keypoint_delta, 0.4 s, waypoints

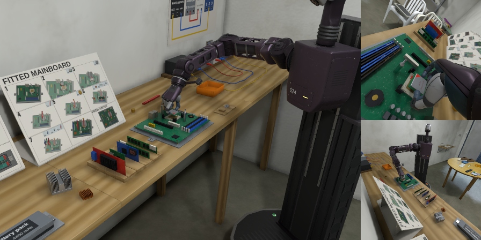R -1 613 1334, 0 100 0, -55 0 -83, 22, tips 13 15 91, 14 62 92, 5 38 52, -8 35 47, -18 35 43. Base. Camera 651, 2 43 90, 100 -5 0

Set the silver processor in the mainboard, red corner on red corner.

R500511500490499487507499512t501511497i501489496m500500500r500499501l501499501 B500499501
